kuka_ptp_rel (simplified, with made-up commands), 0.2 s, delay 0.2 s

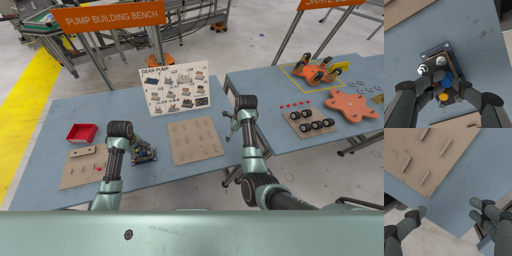R joints 21 -4 87 -3 -108 36, 523 -213 122, 0 0 -100, 81 -59 0, 69, tips 0 -44 146, 12 43 147, -12 43 146. L joints 1 7 107 8 -104 -12, 431 263 93, 6 -2 -100, -97 24 -6, 8, tips 0 13 145, 12 -12 146, -12 -12 146. Torso joints 886. Base. Head 0 56. Camera 124 0 777, 55 0 -83, 0 -100 0

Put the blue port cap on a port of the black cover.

L: GRIP(7.2)
L: SET_thumb({thumb_x 0.0, thumb_y 9.1, thumb_z 3.0})
L: SET_index({index_x 0.0, index_y -7.0, index_z 2.0})
L: SET_middle({middle_x 0.0, middle_y -7.0, middle_z 1.9})
